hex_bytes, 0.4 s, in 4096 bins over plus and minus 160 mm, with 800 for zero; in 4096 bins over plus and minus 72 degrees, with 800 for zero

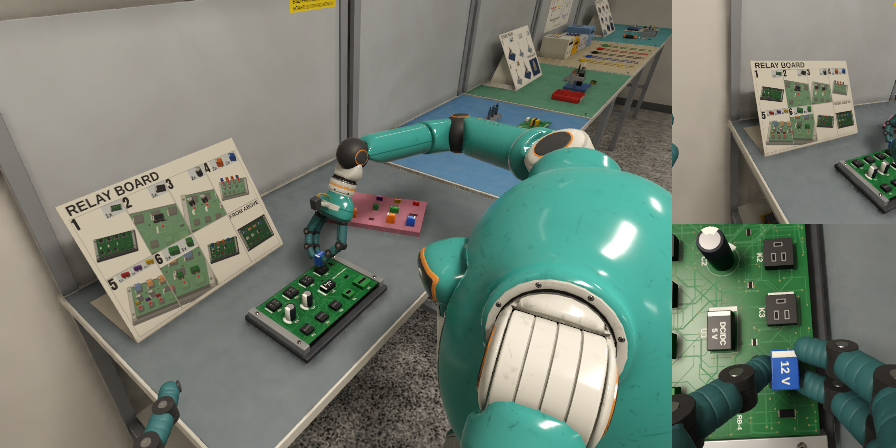R -39 584 766, -31 88 -36, -76 0 65, 10, tips 0 -13 145, 12 14 146, -12 13 147. L -219 338 202, -37 7 93, 92 -6 38, 126, tips 0 75 145, 12 -74 147, -12 -74 147. Base. Camera 664, 0 55 84, 100 1 0

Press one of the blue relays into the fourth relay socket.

7BA7F48537ED81E805FFF800800800800800800800800800800800800800800800000800800800800800800800800800800800800
